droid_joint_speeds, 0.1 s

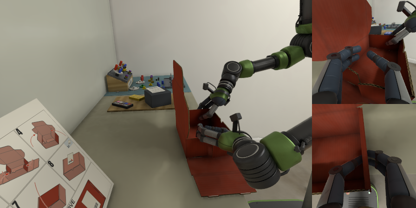R joints -7 -18 98 52 -50 55, 471 -111 43, 66 4 -75, 5 -100 0, 3, tips 0 -7 141, 12 13 144, -12 13 144. L joints 12 5 57 72 -101 -36, 491 69 83, 54 -84 -7, -83 -52 -18, 14, tips 0 15 145, 12 -15 146, -12 -18 147. Torso joints 752. Base. Camera 622 647 399, 4 -93 -35, -100 -2 -6

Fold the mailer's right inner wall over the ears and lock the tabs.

[-0.01, -0.02, 0.18, -0.12, -0.10, 0.26, 1.00, 0.000, 0.000, 0.000, 0.000, 0.000, 0.000, 0.000, 0.000, 0.000, 0.00, -0.01, 0.01, 0.00, 0.00, 0.00, 0.89, 0.000, 0.000, 0.000, 0.000, 0.000, 0.000, 0.000, 0.000, 0.000, 0.002, 0.000, 0.000, 0.00]
